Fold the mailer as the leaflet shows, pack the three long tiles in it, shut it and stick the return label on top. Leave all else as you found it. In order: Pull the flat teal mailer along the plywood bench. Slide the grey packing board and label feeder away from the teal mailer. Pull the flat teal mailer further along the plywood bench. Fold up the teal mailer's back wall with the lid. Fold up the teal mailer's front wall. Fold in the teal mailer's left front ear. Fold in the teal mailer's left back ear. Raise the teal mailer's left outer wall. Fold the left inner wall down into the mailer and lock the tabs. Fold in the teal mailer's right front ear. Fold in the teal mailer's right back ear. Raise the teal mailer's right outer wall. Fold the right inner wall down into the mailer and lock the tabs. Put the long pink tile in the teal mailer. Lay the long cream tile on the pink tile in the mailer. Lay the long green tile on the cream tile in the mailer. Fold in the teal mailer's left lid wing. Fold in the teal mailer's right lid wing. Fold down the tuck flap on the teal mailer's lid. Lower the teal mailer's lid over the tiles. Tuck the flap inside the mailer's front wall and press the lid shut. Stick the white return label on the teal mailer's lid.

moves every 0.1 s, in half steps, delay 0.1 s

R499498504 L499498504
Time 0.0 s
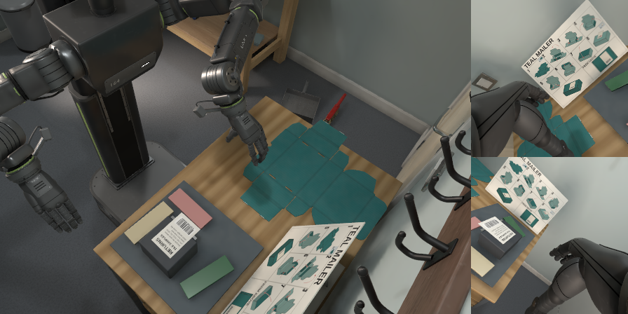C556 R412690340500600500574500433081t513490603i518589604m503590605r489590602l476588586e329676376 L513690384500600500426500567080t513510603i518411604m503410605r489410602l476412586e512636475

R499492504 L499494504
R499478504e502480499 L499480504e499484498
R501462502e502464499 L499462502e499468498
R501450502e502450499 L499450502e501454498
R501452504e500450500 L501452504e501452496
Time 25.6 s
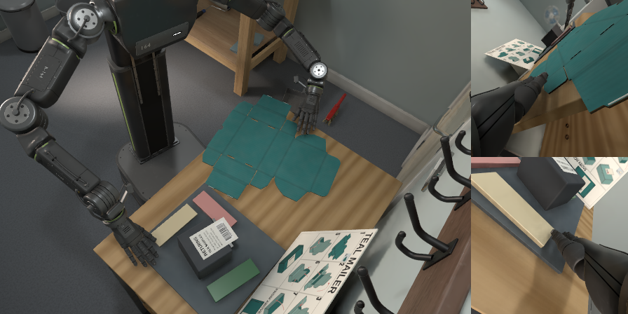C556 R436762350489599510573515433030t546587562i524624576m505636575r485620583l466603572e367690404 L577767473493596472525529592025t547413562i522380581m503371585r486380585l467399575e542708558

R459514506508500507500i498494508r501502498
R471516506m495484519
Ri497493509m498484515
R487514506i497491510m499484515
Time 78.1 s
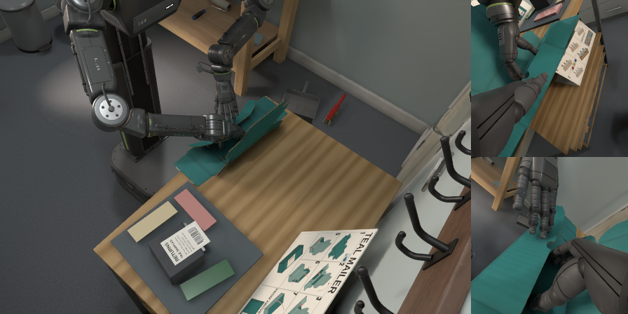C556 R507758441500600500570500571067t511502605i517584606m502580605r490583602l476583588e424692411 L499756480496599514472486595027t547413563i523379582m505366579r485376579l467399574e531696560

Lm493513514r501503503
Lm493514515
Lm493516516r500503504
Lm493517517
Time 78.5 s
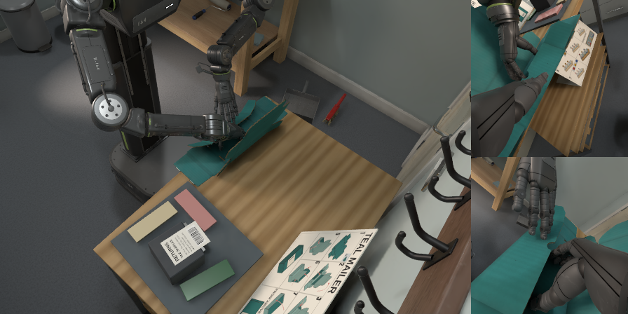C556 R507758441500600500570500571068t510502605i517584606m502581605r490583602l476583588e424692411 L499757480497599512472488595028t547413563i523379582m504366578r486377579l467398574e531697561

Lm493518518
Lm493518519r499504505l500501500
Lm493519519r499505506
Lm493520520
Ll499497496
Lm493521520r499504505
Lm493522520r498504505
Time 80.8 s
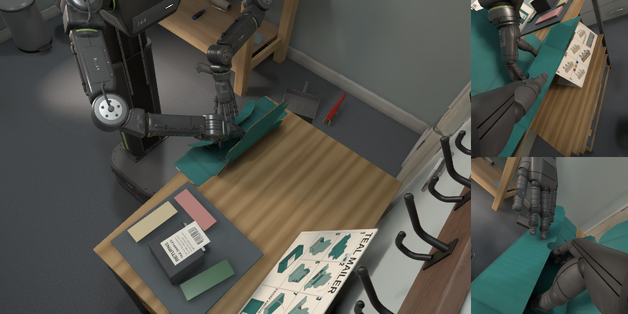C556 R507758441500600500570500571067t510503605i517584606m502581605r490583602l476583588e424692411 L499757480498599511472489595026t547413563i523379582m503368582r485379582l467398574e531697561

Lr499497495
Lr501499500l500501500
Lr501499501
Lr501500502
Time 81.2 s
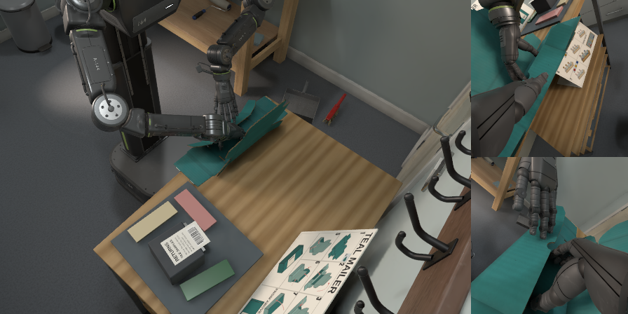C556 R507758441500600500570500571067t510502605i517584606m502581605r490583602l476583588e424692411 L499757480498599511472489595026t547413563i523379582m504368582r484376578l467400576e531697561

Lr501503504l499497496
hold
hold
hold
hold
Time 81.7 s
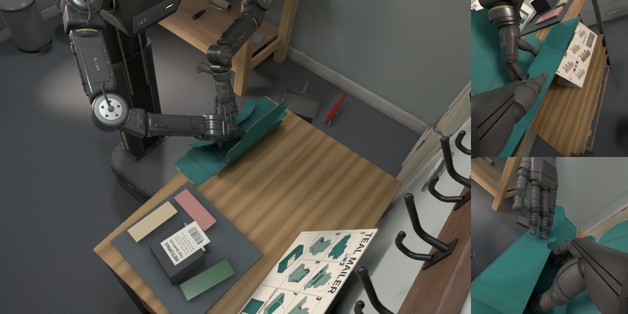C556 R507758441500600500570500571067t510502605i517584606m502581605r490583602l476583588e424692411 L499757480498599511472489595026t547413563i523379582m504368582r485379582l467399575e531697561

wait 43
L504504501517496508500
L499482504512496505500
L486468509503496503500
L472466515493496499500m495523514
L463472531490498499500m498506502
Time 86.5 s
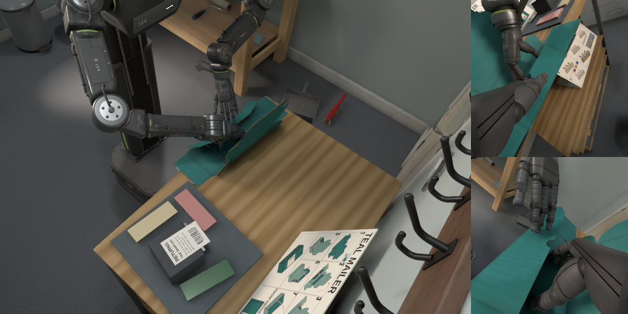C556 R507758441500600500570500571068t512502605i517584606m504581605r490583602l476583588e424692411 L498753480497599511471489595014t547413563i523379582m499394603r485379582l467399575e531696562

L458480548493498499500m503481488
L459488563m505475483
L462492565m504480485e492496547
L471496549m502491491e496494534
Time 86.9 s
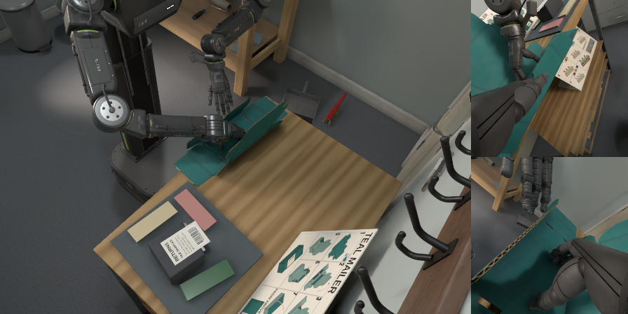C556 R507758441500600500570500571068t512502605i517584606m504581605r490583602l476583588e424692411 L492750488498600506470493595022t547413563i523379582m502377592r485379582l467399574e529697569

hold
L492500512m501498498
hold
hold
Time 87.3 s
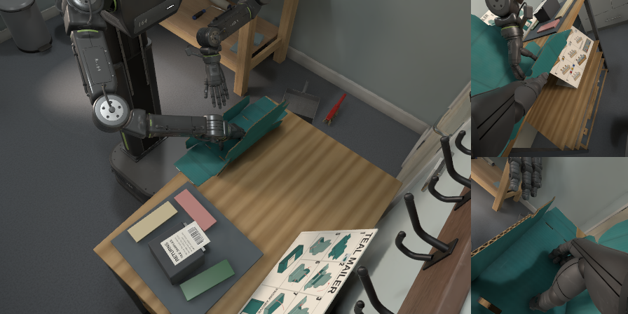C556 R507758441500600500570500571068t512502605i517584606m504581605r490583602l476583588e424692411 L489750493498600507470493595025t547413563i523379582m503371586r485379582l467399574e529696572

Lm500500499
Lm500501500
R496514499 Lm500500499
R497510500500500500500
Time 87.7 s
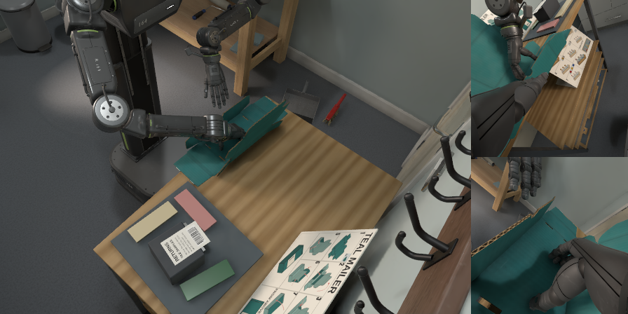C556 R507758441500600500570500571068t512502605i517584606m504581605r490583602l476583588e424692411 L489750493498600507470493595025t547413563i523379582m504372586r485379582l467399574e529696572

R497508500500496500500 Lm500499500
R493508502500494500500
R492508503500492500500
R489508506500492500500t500497500 Lm500500499
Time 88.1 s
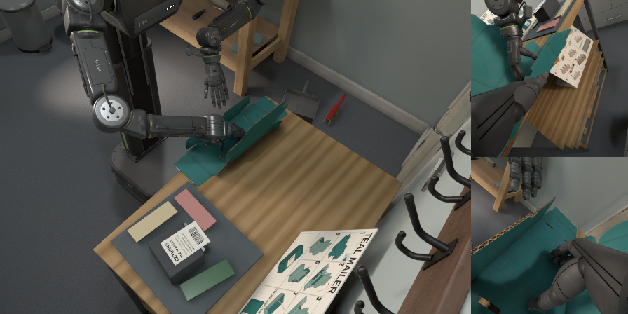C556 R507758441500600501569500573070t513500605i517584606m503581605r490583602l476583588e423692411 L489750492498600507470493595025t547413563i523379582m504370585r485379582l467398574e529696572

R490508507500490500500
R488508508499490501500 Ll500501500
Lm500499498
R492510503t501499500
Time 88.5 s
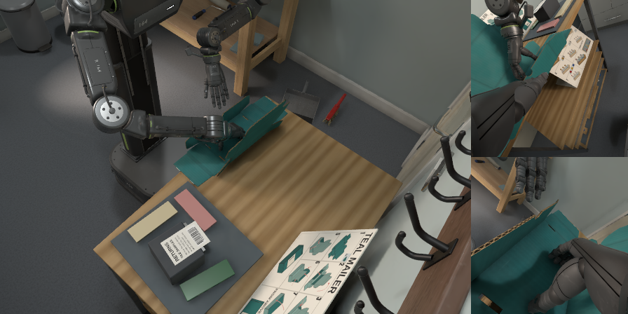C556 R506758442501600500565499576072t512498605i517584606m502582605r490583602l476583588e423692411 L489750493498600507470493595024t547413563i523379582m504372587r485379582l467400575e529696572

R494514503t501503500i500498500m501500500 Ll500497496
R494518503500498503500t501505501i500497501m502499501 Lm500498497
hold
Rt501504501i500499500 Ll499497496
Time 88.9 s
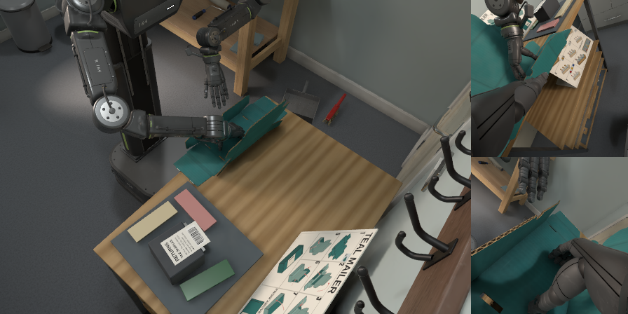C556 R506759442501600500565499576072t512497605i517582606m502582604r490583602l476583588e424692411 L489750493498600507470493595024t547413563i523379582m504373588r485379582l467399575e529696572

Rt501503500
R493518502t501505501i500499500
hold
Rt501503501i500501500
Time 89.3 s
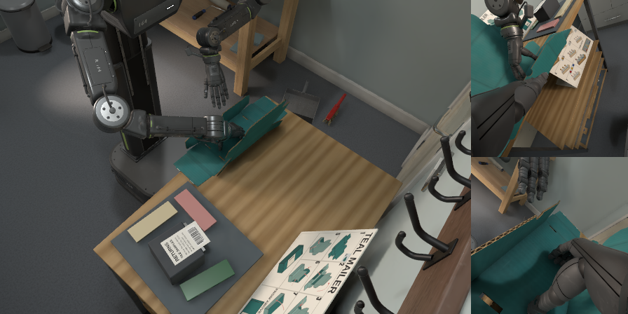C556 R506759442501600500565499576072t512497605i517582606m502582604r490583602l476583588e424692412 L489750493498600507470493595024t547413563i523379582m504373589r485379582l467399574e529696572

Rt501502500m502500501 Lm500499499
Lt509506504i499504504m500502502
Lt519527517i497512511m500508506r501504505l500498498
Lt512553532i496524519m500520513r502513511l503502503
R493518502 Lt484572538i496525517m500530514r503519515l506506506
Lt451574525i498517510m500528509r503526515l508513511
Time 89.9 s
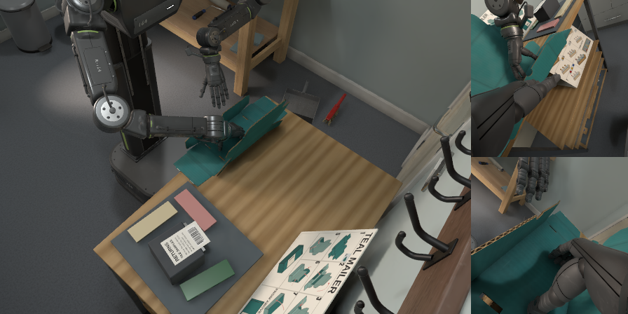C556 R506759442501600500565499576073t512497605i517582606m502582604r490583602l476583588e424692412 L489750493498600507470493595043t564447586i520395596m504387599r487387590l468399575e529696572

Lt457548511i499511505r502518509l506510509
Lt471526500r501512505l504507505
Lt489511497
Ll501501501
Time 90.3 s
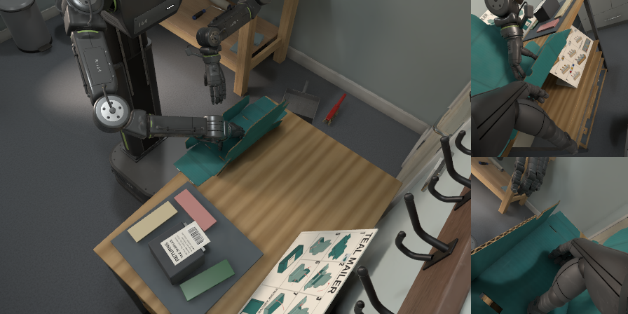C556 R506759442501600500565499576073t512497605i517582606m502582604r490583602l476583588e424692412 L489750493498600507470493595080t517507604i518410604m504410605r489409602l476412586e529696572

R493508502 Lt497502499
R493496502t501501501m501501501 Lt498501500
R496490519500502503500t501501500i500501500
R503490544500506503500
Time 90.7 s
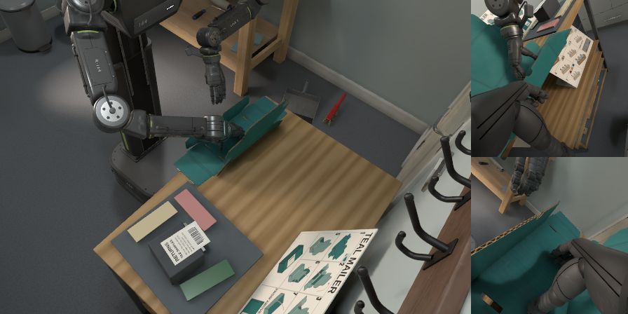C556 R506758442500600501564500576072t512498605i517582606m502582605r490583602l476583588e423692411 L489750492498600507470493595080t513511603i518411604m504410605r489410602l476412586e529696572

R508490568501510501500t501502500m501500500
R512494582501514501500t500498499m501500500l500499501
R512496587503514503500t500497500e529508516
R510498575503512503500l501500500
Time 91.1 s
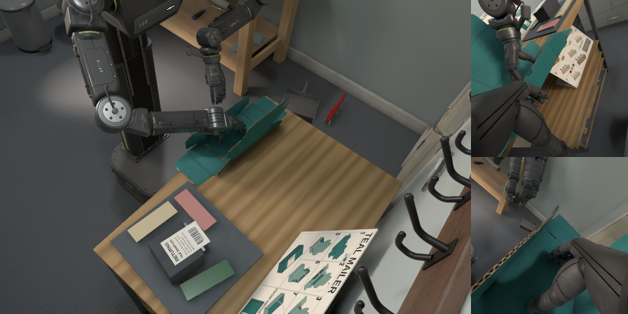C556 R507757452499600501568500573073t513498605i517583606m503582605r490583602l476583588e426693413 L489750493498600507470493595080t513511603i518411604m504410605r489410602l476412586e529696572

R508498548l500501500
hold
hold
hold
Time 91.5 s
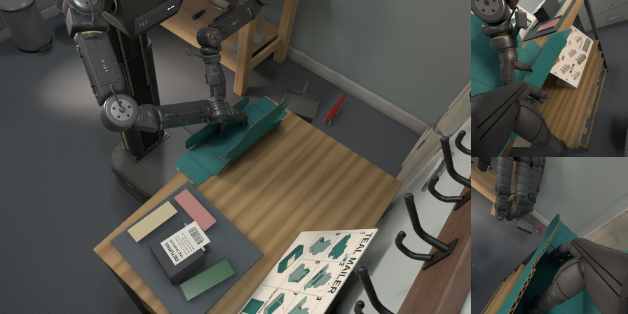C556 R509757459498600502572500570075t513495605i517583606m504583605r490583602l477583588e428694414 L489750492498600507470493595080t513511603i518411604m504410605r489410602l476412586e529696572

hold
R501500514500502500500
R502500527500506500500
R494500533
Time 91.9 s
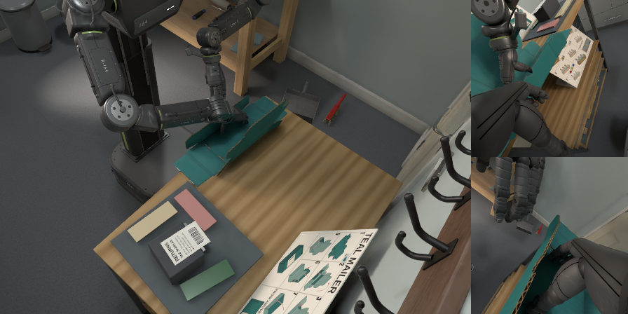C556 R509757461498600502572500569075t513495605i517583606m504583605r490583602l476583588e429694415 L489750492498600507470493595080t513511603i518411604m504410605r489410602l476412586e529696572

R486498530
R480498522500498500500
R481498515500494500500
R482500511500492500500
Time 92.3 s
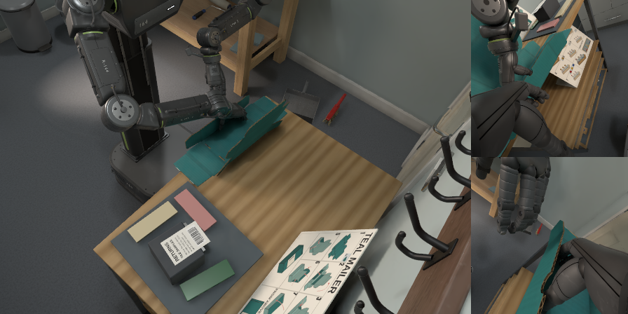C556 R507757464498600502573500569075t513495605i517583606m504583605r490583602l476583588e428695415 L489750493498600507470493595080t513511603i518411604m504410605r489410602l476412586e529696572

R483500509500490500500
R485500508500490500500
R483500506500490500500i501500499
hold
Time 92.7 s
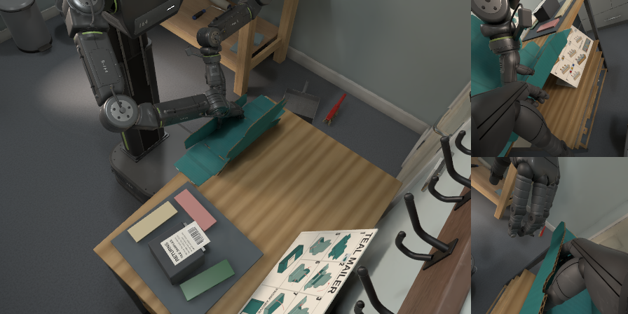C556 R505757466498600502569500572075t513495605i517583606m504583605r490583602l476583588e427695414 L489750492498600507470493595080t513511603i518411604m504410605r489410602l476412586e529696572

hold
hold
hold
hold
R502498469500502500500
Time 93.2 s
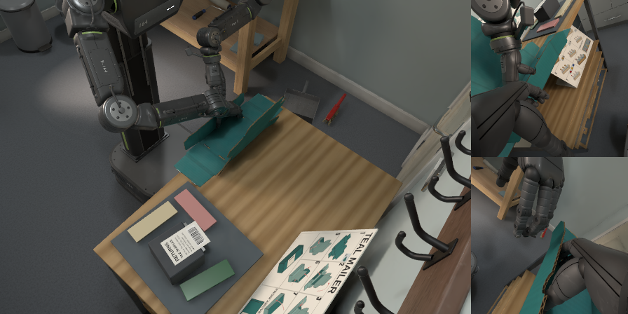C556 R504757466497600502568500574075t513495605i518583605m504583605r490583602l476583588e427695414 L489750492498600507470493595080t513511603i518411604m504410605r489410602l476412586e529696572

R506496437499504499500
R508496409
R509496399497504497500
R507498395497506497500
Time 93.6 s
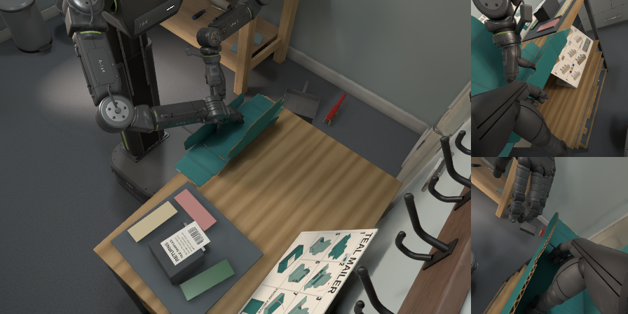C556 R505757455498600502569500572075t513495605i518583605m504583605r490583602l476583588e425693412 L489750492498600507470493595080t513511603i518411604m504410605r489410602l476412586e529696572

R507500401
R504514428
R503526459499502499500
R501526484
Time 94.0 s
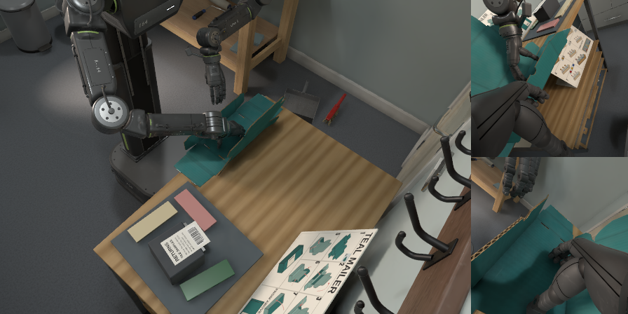C556 R507758442499600501571500571075t513495605i518583605m504583605r490583602l476583588e423692411 L489750492498600507470493595080t513511603i518411604m504410605r489410602l476412586e529696572

hold
hold
Rm498500502
Rt499501500m497500502
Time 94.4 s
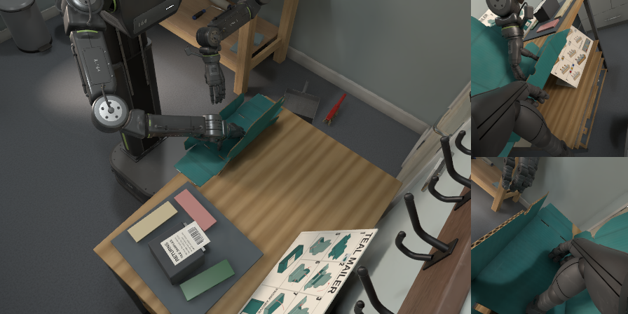C556 R507759442500600501570499571076t513495605i518583605m505583604r490583602l476583588e423693411 L489750493498600507470493595080t513511603i518411604m504410605r489410602l476412586e529696572

hold
Rt499501499
Rt499502499m496500502 Le478522518
Le455544534
Le430562547
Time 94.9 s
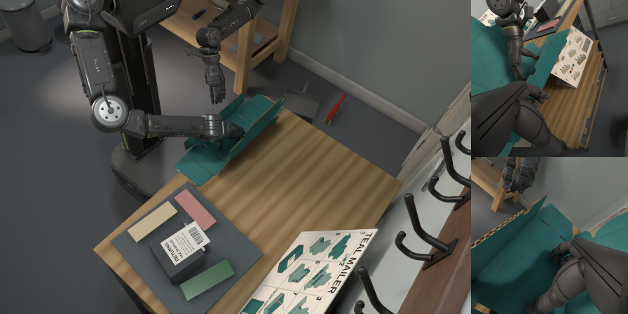C556 R507759442501600501570499571076t513494604i518583605m505583604r490583602l476583588e423693411 L489750493498600507470493595080t513511603i518411604m504410605r489410602l476412586e527699574

Rm495499503 L500500500e414568549
Rt498502501 Le403568546
Rm495499503 Le393568543
Rt499502501m495499502 Le383566536
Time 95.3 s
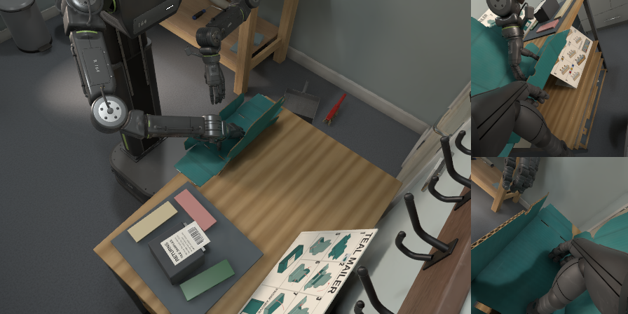C556 R506759442501600502570498571076t513495604i518583605m505583605r490583602l476583588e423693411 L489749492497600507471493595080t513511603i518411604m504410605r489410602l476412586e513709581

Rm495499502 Le372564529
Rt499502501m494499502 Le359560520
Le349556510
Rt499503501 Le347548498
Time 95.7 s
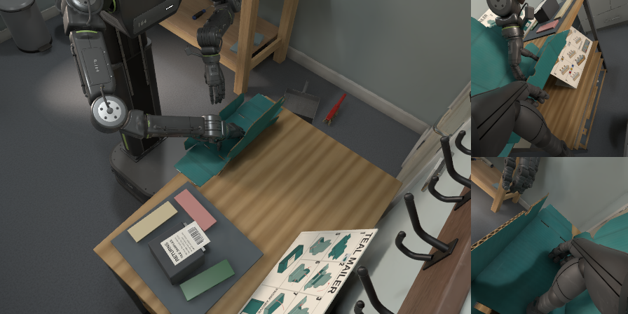C556 R506758442501600502570498571075t513495605i518583605m503583606r490583602l476583588e423693411 L488749492497600507471493595080t513511603i518411604m504410605r489410602l476412586e493719585

Le384532493
hold
Rt499502500m498498501
hold
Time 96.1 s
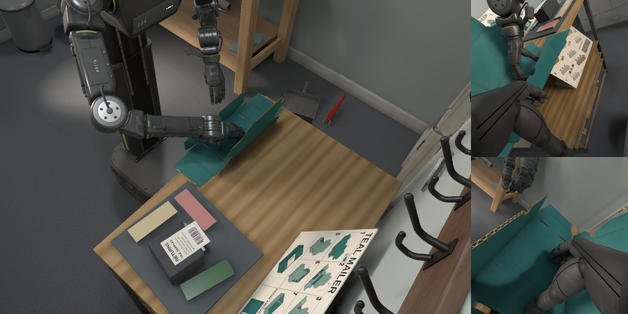C556 R507758442501600502570498571075t513496605i518583605m501584606r490583602l476583588e423693411 L489750493497600507470493595080t513511603i518411604m504410605r489410602l476412586e479723584

Rm499497501
hold
Rt498502500m499497501 L501500499
Rm500497501 L509502508494500497500
Rt498503500 L524508525483500492500
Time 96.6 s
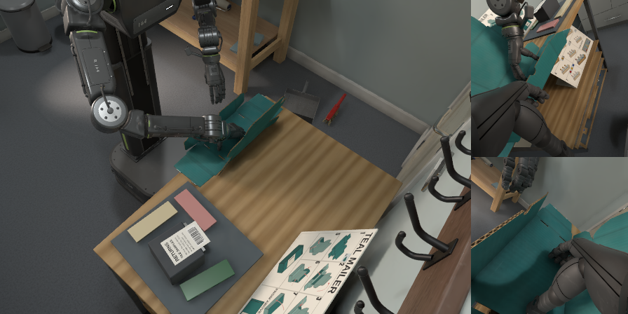C556 R507759442501600501571498571076t513495604i518583605m502584605r490583602l476583588e423693411 L489750493498600507470493595080t513511603i518411604m504410605r489410602l476412586e479722584

L537512542470502488500
L545514555461502483500
Rm500496502 L548514560457504482500
L549516562458504480500
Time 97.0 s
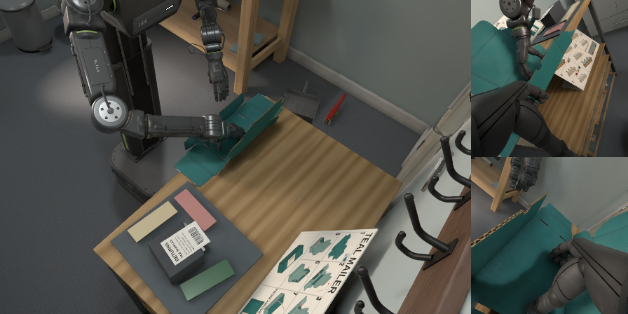C556 R507759442501600501571499571076t513495604i518583605m502584605r490583602l476583588e423693411 L494751498504600492471509595080t513511603i518411604m504410605r489410602l476412586e479713601

Rt497503501m500495502 L552528553460504482500
Rt497504501 L555548535465504484500
L560558509474504490500
Rm501495502 L567548483
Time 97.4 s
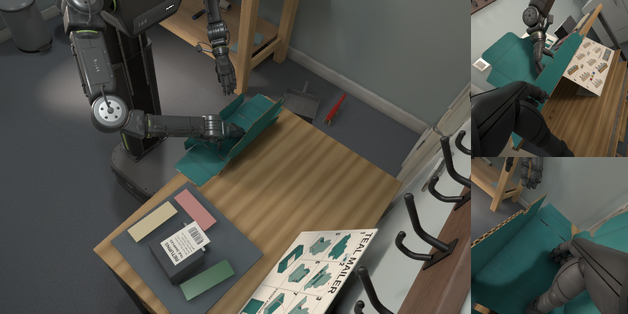C556 R507759442501600501571498571076t513495604i518583605m502584605r490583602l476583588e423693411 L503756505512595471475531592080t513511603i518411604m504410605r489410602l476412586e480704610

Rt496504500 L572528463493504496500
L576512453499506499500
L577502452504510498500
Rm501494502 L574496452510516498500
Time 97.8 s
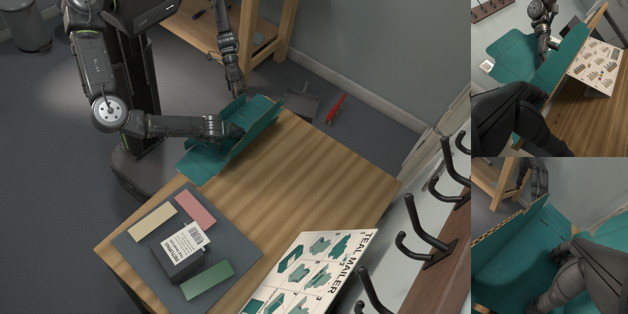C556 R507759442501600501571498570076t513495604i518583605m503584605r490583602l476583588e423693411 L513761500513593467478536591080t513511603i518411604m504410605r489410602l476412586e492706604

L569492452517520499500
Rt497504501 L558486452526524502500m499499500
L543482453531526504500
L528480455534528504500
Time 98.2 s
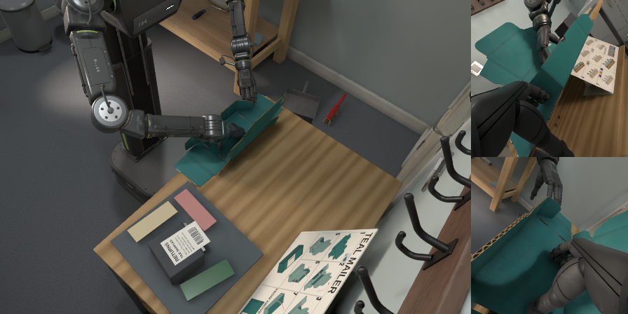C556 R507759442501600501571498570076t512495604i518583605m503584605r490583602l476583588e423693411 L523760493510596474488527595080t513511603i518413605m504411605r489410602l476412586e511702596

L514478456535532503500i500498499
Rm500494502 L502476453534534504500i500497499
L494476454531536504500
L485480454528538505500
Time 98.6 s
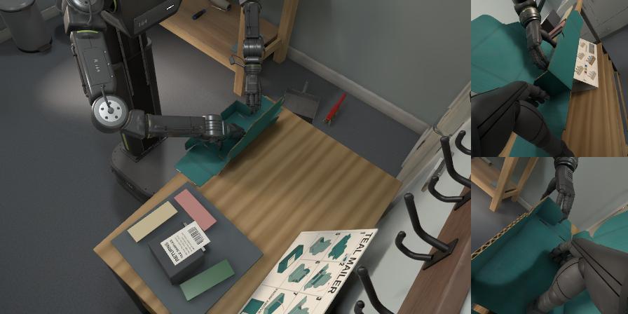C556 R507759442501600501571498570075t512495605i518583605m503584605r490583602l476583588e423693411 L525757487505599491504509600080t513511603i518412604m503410605r489410602l476412586e522698584

L476484456526540505500i500498499
L463492460520542505500
Rt497505500 L455498466513540507500i500498499
L452504478509534508500
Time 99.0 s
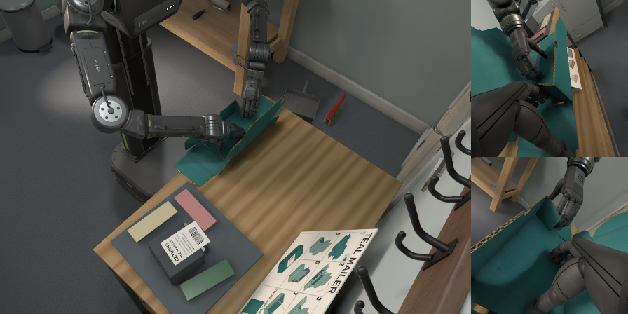C556 R507759442501600501571498570075t512495605i518583605m503584605r490583602l476583588e423693411 L522755481503600503524496597080t513511603i518411604m503410605r489410602l476412586e527699573

Rm500493502 L460506487505524510500i500501500
hold
L486502498502506504500i500504501
Rt498504501 Li500505502
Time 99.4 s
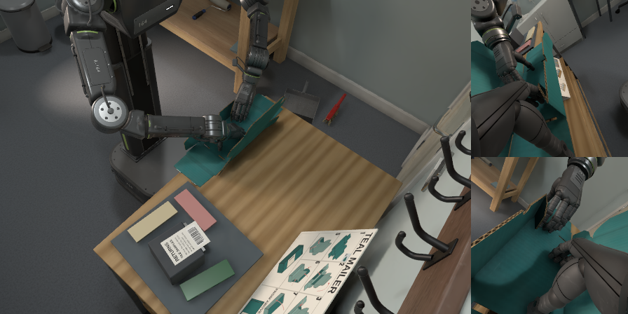C556 R507759441501600501571498570075t512496604i518583605m503584605r490583602l476583588e423693411 L516756479499600506537495593080t513511603i517412604m503410605r489410602l476412586e527700570

L509496502500494497500i500506502
L531490507497482494500i500506502
L550488516494470492500i501504501
L552494529488464492500
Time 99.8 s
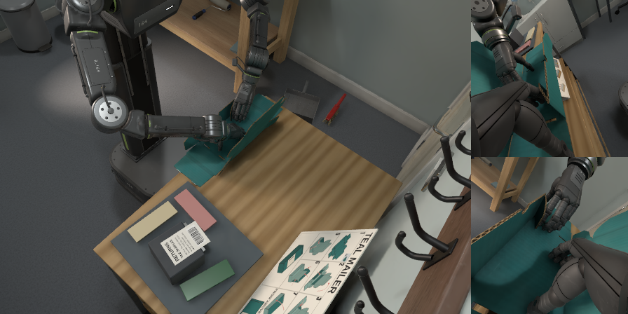C556 R507758442501600501571498570075t512496604i518583605m503584605r490583602l476583588e423693411 L518755479500600505533495594080t513511603i517418606m503410605r489410602l476412586e527699572

Rm500492502 L546502542483460492500
Rt499504501 L537508548479460494500i500495499
L530510544480466495500i500492498
hold
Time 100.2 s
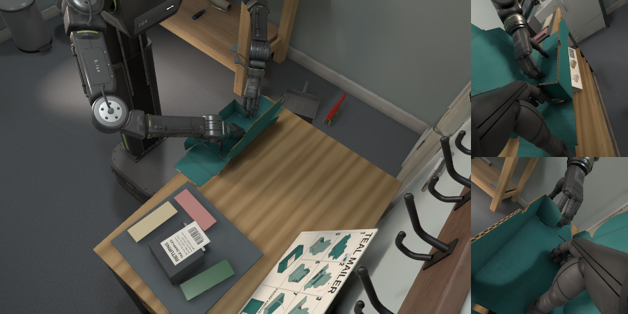C556 R507758442501600501571498571075t512496605i518583605m503583605r490583602l476583588e423693411 L525755485503600497512503599080t513511603i518417606m503410605r489410602l476412586e524697583

L509504514i500496499
L502502504499496499500
L500500500
hold
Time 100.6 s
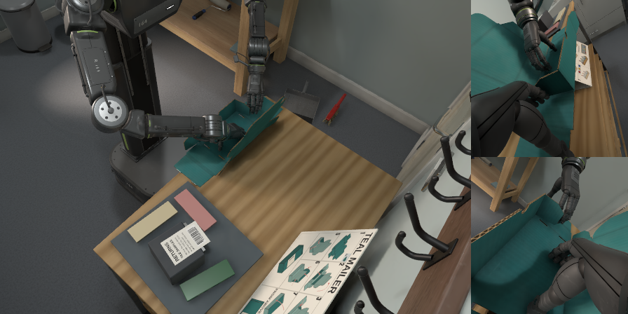C556 R507758442501600501571498571075t512496605i518583605m504583605r490583602l476583588e423693411 L527756488505600493505507600080t513511603i518411604m503410605r489410602l476412586e523697585

hold
L528498499507512504500
L557494498514522508500
Rt500504500 L583490495519532512500
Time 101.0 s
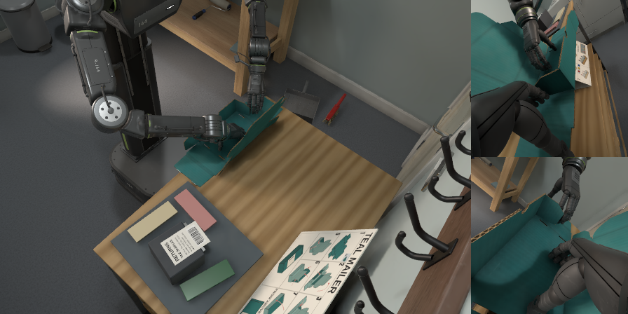C556 R507758442501600501571498571075t512496605i518583605m503583605r490583602l476583588e423693411 L530756488503600496509504599080t513511603i518411604m503410605r489410602l476412586e525695584

L593488493522536515500
L595486492522538515500
L595486492522538515500
Rt500504501 L601486482520536513500
